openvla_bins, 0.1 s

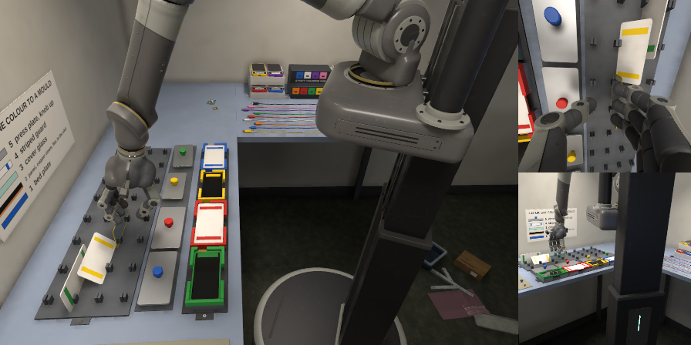R -333 98 880, -23 79 57, -97 -14 -19, 26, tips 0 -26 176, 30 23 178, 0 23 178, -30 23 178. Base. Camera 712, 4 -80 -59

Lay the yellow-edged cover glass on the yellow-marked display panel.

119 126 132 128 128 127 43 128 128 128 128 128 128 128 128 128 128 128 128 128 128 128
